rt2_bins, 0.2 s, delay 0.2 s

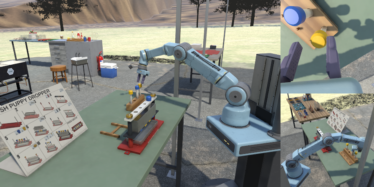R 534 -502 157, 31 14 -94, 42 -91 0, 44. Camera 799 1012 596, -17 -93 -33, -98 19 -2

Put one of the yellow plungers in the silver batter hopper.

0 128 128 120 128 128 128 101
